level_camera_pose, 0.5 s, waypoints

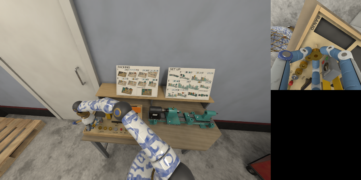R -346 719 360, 6 100 0, 7 0 100, 23, tips 0 -19 146, 17 9 146, -17 10 147. Base. Head 4 42. Camera 812, 0 67 74, 100 0 0
R413680340506600500507500600023t500500500i500500500m500500500 B500500500 E500500

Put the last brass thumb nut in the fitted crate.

R413683340505600501506499600008t499507497i495498498m509492495
